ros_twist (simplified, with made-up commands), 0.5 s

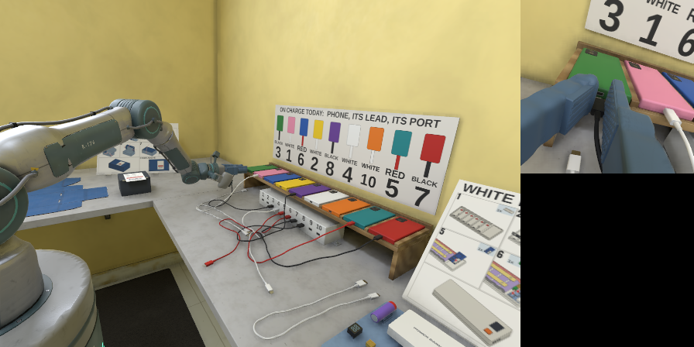R 548 716 113, 95 31 -5, 31 -95 1, 10. Base. Camera 378 -398 426, 21 94 -28, 98 -21 4

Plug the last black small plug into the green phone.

twist: {linear: {x: 0.014, y: 0.004, z: 0.001}, angular: {x: 0.00, y: 0.00, z: 0.00}}
gripper: {position: 0.005}
cmd_vel: {linear: {x: 0.000, y: 0.000}, angular: {z: 0.000}}
